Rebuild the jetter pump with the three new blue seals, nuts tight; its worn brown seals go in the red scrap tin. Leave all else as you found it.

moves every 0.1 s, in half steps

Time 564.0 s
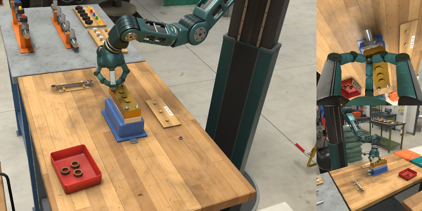C534 R474674533510600503596491474017t500483637i514508636m485508637e541627562

R499500502499390502500
R499500502499432502500
hold
R502500501500496500500
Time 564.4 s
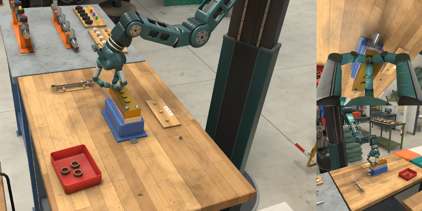C534 R474674534506600507596492526016t500484637i514508636m485508637e543630566

R500500500500500500500
Rt500503500i498499500m503499500
R500500503500502500500t500505500i496498500m504497500
R500500503500508500500t500505500i496497500
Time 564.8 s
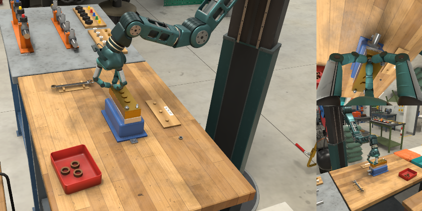C534 R474674534506600506596493526012t500486637i513507637m487507637e544631566

R502500501500532500500t500505500i495497500m505497500
R500500500501558498500t500504497i495497496m506497496
R502502501501586498500t500513489i483490484m517490484
R503502500500608500500t500520480i475485471m525485471
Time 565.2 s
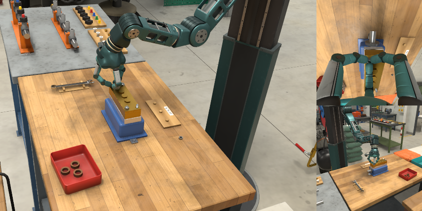C534 R474674534509600503599492485008t500488637i510506636m489506637e542628563

R500502500500618500500t500523478i473484468m528484467
R500502500500618500500
R501502498500618500500
R501502498502618501500
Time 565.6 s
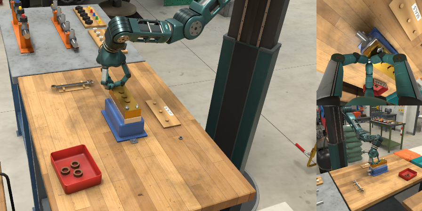C534 R474674534508600495551492414007t500488637i510506636m489506637e534618557

R501502498500618500500
R500500500500610500500
R502500501501568498500
R502500501501524498500
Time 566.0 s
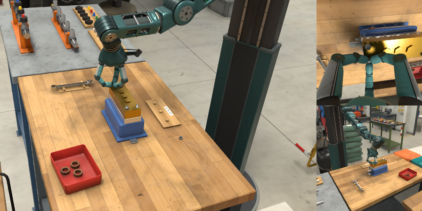C534 R474674534503600492480493402007t500488637i510506636m489506637e525606554

hold
hold
Rt500518484i478487478m523487477
R500500500499496502500t500507495i491495493m509495493
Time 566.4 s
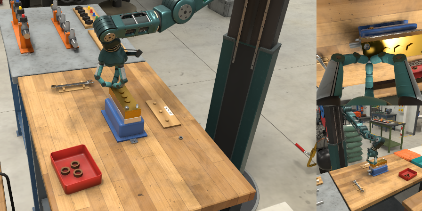C534 R474674534503600492478493403007t500488637i510506636m489506637e525605554

Rt500499500i500500501m500500501
R500500500500492500500t500498500i501501500m499501500
R500502500500466500500t500498500i502501500m498501500
R498502499498436499500t500497500i503502500m498501500
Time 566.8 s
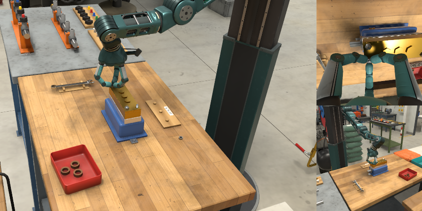C534 R474674534504600492490492401010t500486637i511507636m488507637e526607555

R500502497498410499500t500497500i503502500m497502500
R501500498498392499500i503502500
R502500501500384500500i501501500
R500500500500382500500t500499500
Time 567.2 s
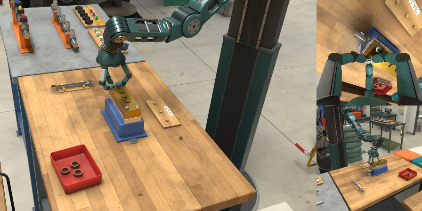C534 R474674534510599496561491422017t500484637i515508636m485508637e535619557

R500500500498382499500
R502500501498382499500
R502500501500382500500t500500499m501500499
R500500500500390500500
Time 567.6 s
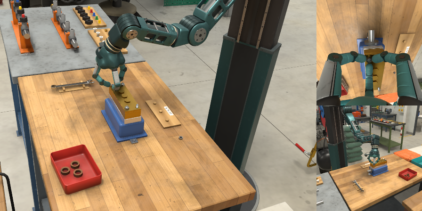C534 R474674534510599506599490499017t500483637i514508636m485508637e542628563

R499500502500432500500t500501500
R499500502500476500500
hold
hold
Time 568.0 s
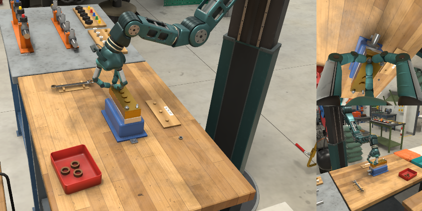C534 R474674534508599509595490529016t500484637i514508636m486508636e542630566

R500500500500502500500t500503500i498499500m502499500
R502502501500508500500t500505500i496498500m504498500
R502502501500532500500t500505500i496497500m504498500
R500500500500560500500t500505500i496497500m504498500
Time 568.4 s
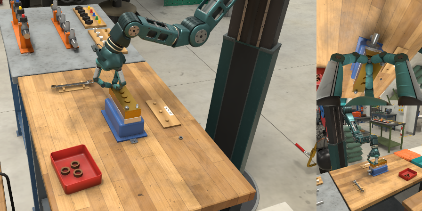C534 R474674534509599507598490519010t500487637i512507637m488507637e542629565

R500500500501588498500t500501499i499499499m501500499
R502502501501606498500t500509492i488493489m512493489
R502502501500616500500t500517484i478487477m522487477
R500500500502618501500t500523478i473484469m527484469
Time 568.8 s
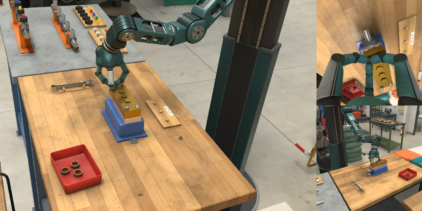C534 R474674534512599499584489447008t500488637i510506636m489506636e537623560

R501500498502618501500
R501500498502618501500
R501500498500618500500
R500500500500610500500
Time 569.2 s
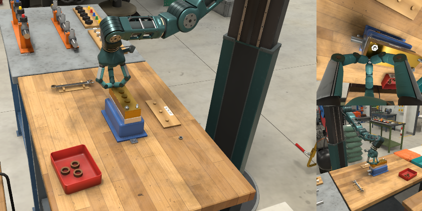C534 R474675534507599491511490401008t500488637i511506636m489506636e528611555

R500500500500570500500
hold
hold
hold
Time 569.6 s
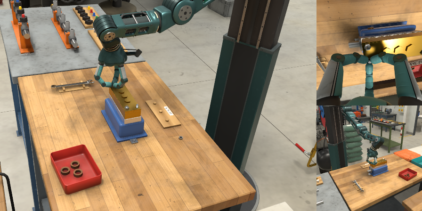C534 R474675534504599489481490402008t500488637i511506636m489506636e525606555

hold
R500500500500500500500
R498500499
hold
hold
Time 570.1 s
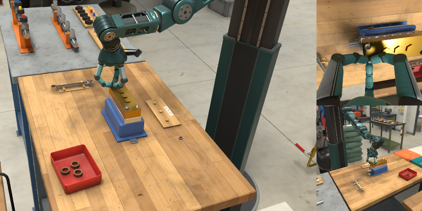C534 R474675534504599489480490402008t500488637i511506636m489506636e525605555

Rt500518484i478487479m522487478
R498500499500498500500t500507495i491495494m509495494
R498500499500496500500t500499500i500500501m500500501
R498500499500492500500t500498500i501501500m499501500
R498500499500476500500t500498500i502501500m498501500
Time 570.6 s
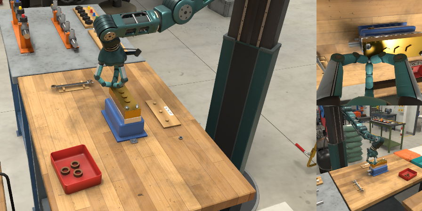C534 R474674534505599489484490402009t500487637i511506636m489506636e525606555

R500502497500454500500t500498500i503501500m497502500
R500502497499422502500t500497500
R500500497499396502500i502501500
R501500498500384500500
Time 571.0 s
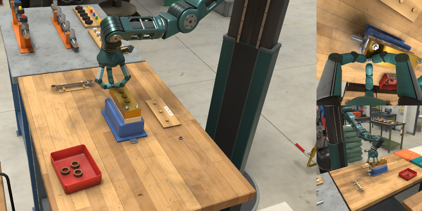C534 R474674533509599492538489408015t500484637i513508636m486508636e531615556

R502500501500382500500
R502500501500382500500
R502500501502382501500
R502500501502382501500
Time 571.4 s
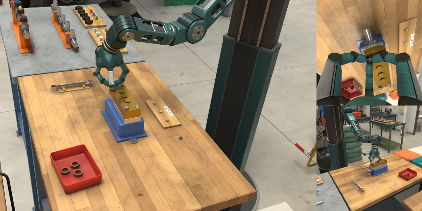C534 R474674533512599503595490472016t500483637i514508636m486508636e539625561

R502502501500390500500
R499500502499432502500
R499500502499476502500
hold
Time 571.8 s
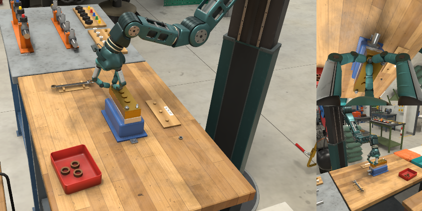C534 R474674533508599508597491524016t500483637i514508636m486508636e542629565

hold
hold
hold
R502500501
R502500501
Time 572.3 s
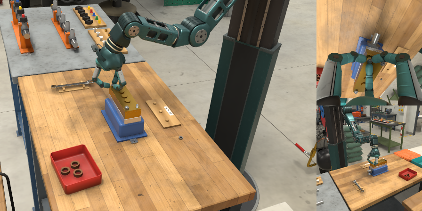C534 R474674534508599508597490524016t500483637i514508636m486508636e542629565

R502500501
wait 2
Rt500504499i498499500m502499500
R500500500500506500500t500506499i496498500m504498500
R500500500500532500500m504498500
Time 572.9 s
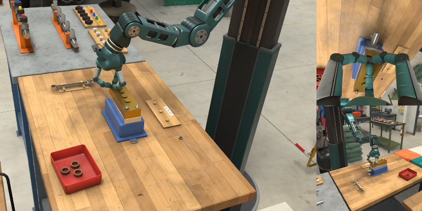C534 R474675534508599507598490519010t500487636i512507636m488507637e542629565

R500500500501560498500t500502500i496498500m504498500
R502500501501586498500t500504497i494497496m506497496
R502500501500606500500t500513489i483490484m517490484
R500502500500616500500t500521481i475486472m525485471
